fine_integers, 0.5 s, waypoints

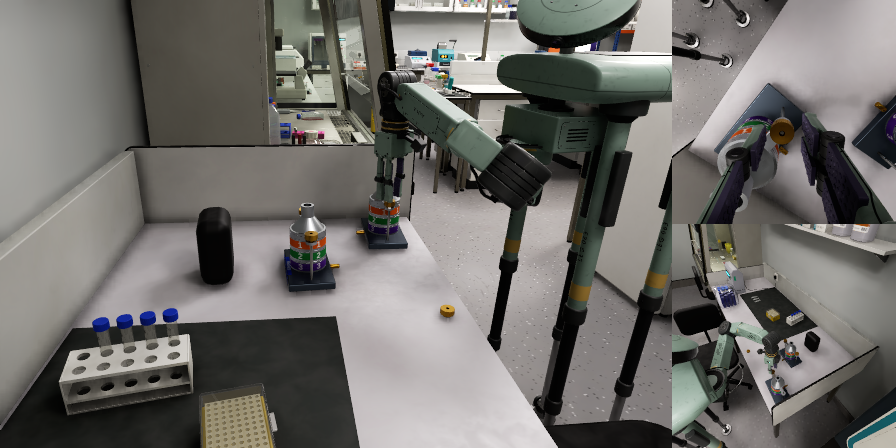R 537 -56 953, 0 0 -100, 88 48 0, 36. Base. Camera 957 966 1312, -25 -89 -38, -97 26 1
53685,-5646,95278,-16018,-26999,-11,3639,0,0,0

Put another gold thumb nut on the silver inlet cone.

53645,5548,95420,-3271,-31245,53,4339,-13,-10,0
